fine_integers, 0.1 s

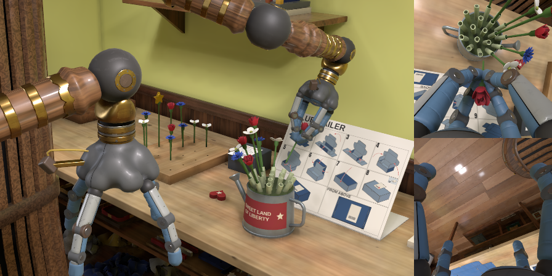R 497 -233 327, 0 0 -100, 0 100 0, 195, tips 0 -110 179, 109 0 179, 0 109 179, -109 0 179. L 499 624 253, -23 -44 -87, -63 -61 48, 0, tips 0 9 179, 10 0 179, 0 -11 179, -10 0 178. Camera 1037 -911 816, -46 82 -34, 87 49 2
49694,-23304,32696,-3,-31400,8,19540,0,-10960,17892,10938,1,17899,2,10938,17899,-10938,2,17899,49908,62421,25341,24361,-9784,-755,0,0,863,17869,1034,2,17869,26,-1052,17880,-957,14,17810

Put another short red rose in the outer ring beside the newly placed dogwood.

49684,-23259,32715,-12,-31398,11,19540,0,-10955,17894,10935,2,17900,2,10935,17900,-10935,2,17900,50344,61752,24736,23487,-10020,-145,0,-100,93,17455,116,-22,17350,-114,181,17161,259,-65,17083
